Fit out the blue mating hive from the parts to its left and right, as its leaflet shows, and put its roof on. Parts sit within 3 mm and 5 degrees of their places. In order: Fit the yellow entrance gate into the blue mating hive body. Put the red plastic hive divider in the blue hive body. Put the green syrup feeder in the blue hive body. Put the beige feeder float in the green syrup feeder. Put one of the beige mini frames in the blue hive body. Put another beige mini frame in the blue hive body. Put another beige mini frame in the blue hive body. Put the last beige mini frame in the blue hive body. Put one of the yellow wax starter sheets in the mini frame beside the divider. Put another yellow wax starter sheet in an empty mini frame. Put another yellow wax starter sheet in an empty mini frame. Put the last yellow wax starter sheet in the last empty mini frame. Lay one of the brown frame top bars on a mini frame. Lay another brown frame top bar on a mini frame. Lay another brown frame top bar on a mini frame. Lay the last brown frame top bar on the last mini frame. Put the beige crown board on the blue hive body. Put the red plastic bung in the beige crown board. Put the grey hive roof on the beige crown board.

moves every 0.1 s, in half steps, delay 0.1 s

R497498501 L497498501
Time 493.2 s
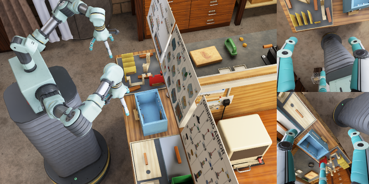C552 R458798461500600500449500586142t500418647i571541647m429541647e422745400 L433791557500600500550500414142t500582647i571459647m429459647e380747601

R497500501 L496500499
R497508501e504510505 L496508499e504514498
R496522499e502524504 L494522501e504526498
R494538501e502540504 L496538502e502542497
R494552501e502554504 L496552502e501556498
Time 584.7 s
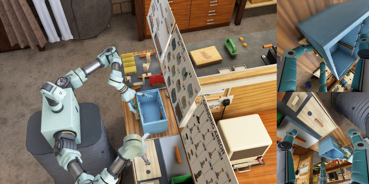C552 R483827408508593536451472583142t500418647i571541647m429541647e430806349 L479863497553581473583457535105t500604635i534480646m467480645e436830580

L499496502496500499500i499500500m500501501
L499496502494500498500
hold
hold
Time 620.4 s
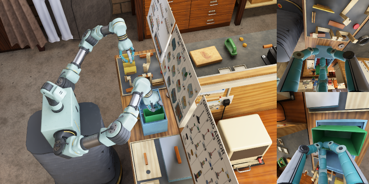C552 R508837477534594502412531536002t500492647i508505647m492506648e458792412 L468827563519593469564512576026t500521647i518489646m482489646e402811602

R497498498
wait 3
R498512496
R498528499
R498552499
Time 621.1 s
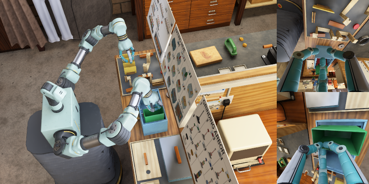C552 R507838477534594502412531536002t500492647i508504647m492506648e458792412 L468827563519593469564512576026t500521647i518489646m482489646e402811603

R498566499
R497566498
R498558496
R497536498
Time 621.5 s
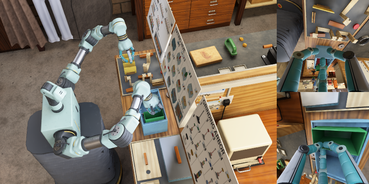C552 R508847477534594502412531536002t500492647i508504647m492506648e461797411 L468827563519593469564512576026t500521647i518489646m482489646e402811602

hold
hold
hold
hold
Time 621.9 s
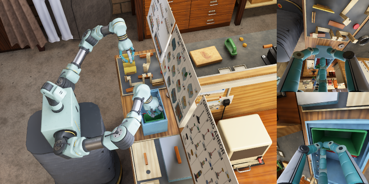C552 R507852477534594502412531536002t500492647i508505647m492506648e462800410 L468827563519593469564512576026t500521647i518489646m482489646e402811603

Rt500490499i507504500m493504500
Rt500491499
Rt500491498
Rt500494500i505503500m494503500
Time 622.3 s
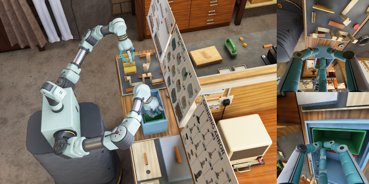C552 R507852477534594502412531536011t500487646i511506647m488508647e462800410 L468827563519593469564512576026t500521647i518489646m482489646e402811602

Rt500499501i501501500m498500500
Rt500501502i499500500m500499500
Rt500503501m501499499
hold
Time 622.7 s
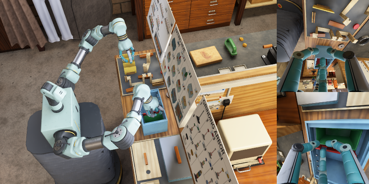C552 R507852478534594502412531536020t500482646i515509647m484510647e462800410 L468827563519593469564512576026t500521647i518489646m482489646e402811603

hold
R498486496i500499500
R498474496
R498454496
R499442497
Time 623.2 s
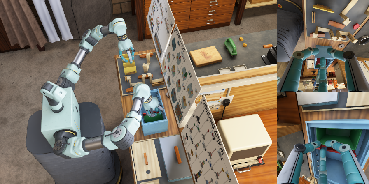C552 R507851477534594502412531536016t500485646i514508647m485509646e462799410 L468827563519593469564512576026t500521647i518489646m482489646e402811602

R498440499
R498450499
R497466498
R498482496
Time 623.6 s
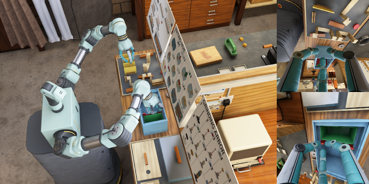C552 R507842478534594502412531536016t500485646i514507647m485509646e460794411 L467827563519593469564512576026t500521647i518489646m482489646e402811603

hold
hold
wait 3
Rt500488500i507504499m492505500
Rt500482503
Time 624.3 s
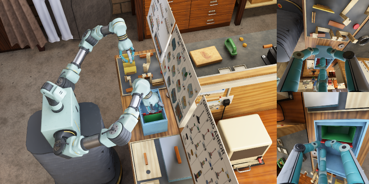C552 R507840477534594502412531536016t500485646i514507647m485509646e459793412 L468827563519593469564512576026t500521647i518489646m482489646e402811602

Rt500476505i507504499m491505500
Rt500476503i509506500m490505500
Rt500475501i510506501m489506500
Rt500475499i511506501
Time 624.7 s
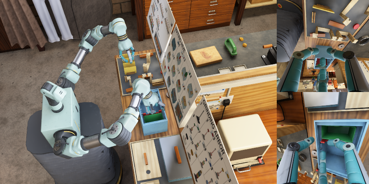C552 R507840477534594502412531536045t500461651i521512646m476514646e459793412 L468827563519593469564512576026t500521647i518489646m482489646e402811602

Rt500475497i508505500m495503500
Rt500475495i505503500
Rt500476493
Rt500480493
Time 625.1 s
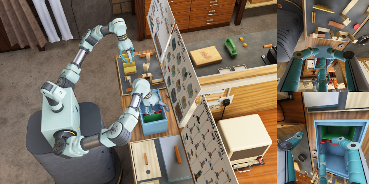C552 R507840477534594502412531536080t500430648i532518647m468519646e459793412 L468827563519593469564512576026t500521647i518489646m482489646e402811602

Rt500485494
Rt500489495
Rt500491496
Rt500493497
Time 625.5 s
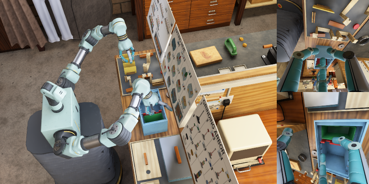C552 R507840477534594502412531536095t500408641i532519647m468519646e459793412 L468827563519593469564512576026t500521647i518489646m482489646e402811602

R498498496t500494497
R495498482t500494496
R493500462t500493496
R488504430502504501500
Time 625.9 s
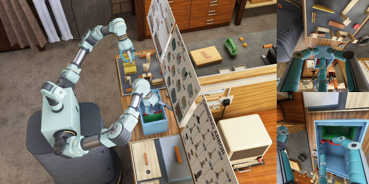C552 R507841477534594502412531536101t500400636i532519647m468519646e459793411 L468827563519593469564512576026t500521647i518489646m482489646e402811602

R484508399502510504500t500495497
R479512374505520508500t500496497
R478516362507528512500
R476518358509538515500t500499499
